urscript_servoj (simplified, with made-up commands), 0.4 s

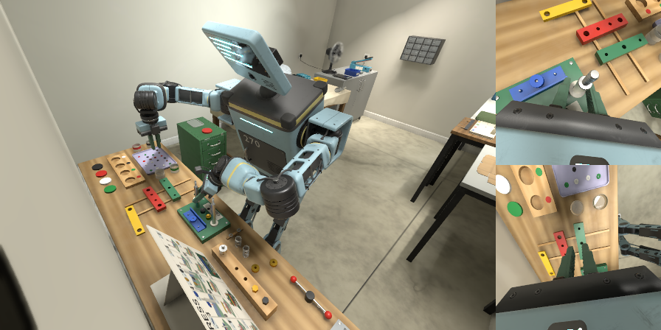R joints 109 68 -74 118 95 -104 -34, 416 -342 221, -1 -1 -100, -99 10 1, 15. L joints 108 12 -109 120 -144 62 -101, 402 -86 78, 45 -45 -77, -72 -69 -1, 30. Torso joints 443. Base. Camera 804 539 761, -62 -54 -58, -68 73 5
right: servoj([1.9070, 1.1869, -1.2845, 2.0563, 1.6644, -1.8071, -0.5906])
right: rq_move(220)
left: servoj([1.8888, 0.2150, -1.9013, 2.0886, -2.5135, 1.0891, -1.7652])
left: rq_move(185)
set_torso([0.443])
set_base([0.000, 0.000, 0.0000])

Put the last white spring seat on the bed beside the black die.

left: servoj([1.8126, 0.2074, -1.9488, 2.0382, -2.6090, 1.0616, -1.7521])
left: rq_move(201)
